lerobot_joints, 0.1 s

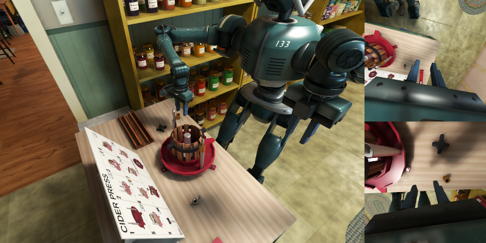R joints 90 58 -102 124 -97 80 -113, 363 -216 878, 0 0 -100, 0 -100 0, 41. L joints 119 59 -97 109 -69 103 41, 401 268 1095, -1 0 -100, 18 98 0, 28. Torso joints 372. Base. Camera 828 327 1438, -49 -57 -66, -74 67 -4
{"right_j1.pos": 89.5, "right_j2.pos": 57.8, "right_j3.pos": -102.1, "right_j4.pos": 124.4, "right_j5.pos": -97.0, "right_j6.pos": 79.8, "right_j7.pos": -112.8, "right_grip.pos": 37, "left_j1.pos": 119.5, "left_j2.pos": 58.7, "left_j3.pos": -97.1, "left_j4.pos": 108.8, "left_j5.pos": -69.1, "left_j6.pos": 102.7, "left_j7.pos": 41.1, "left_grip.pos": 25, "t1.pos": 372.3, "forward.pos": 0.0, "left.pos": 0.0, "turn_left.pos": 0.0}

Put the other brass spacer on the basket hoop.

{"right_j1.pos": 85.5, "right_j2.pos": 68.4, "right_j3.pos": -104.8, "right_j4.pos": 127.6, "right_j5.pos": -102.8, "right_j6.pos": 76.0, "right_j7.pos": -115.6, "right_grip.pos": 37, "left_j1.pos": 119.5, "left_j2.pos": 58.7, "left_j3.pos": -97.1, "left_j4.pos": 108.8, "left_j5.pos": -69.2, "left_j6.pos": 102.8, "left_j7.pos": 41.2, "left_grip.pos": 25, "t1.pos": 372.2, "forward.pos": -0.1, "left.pos": 0.0, "turn_left.pos": 0.0}
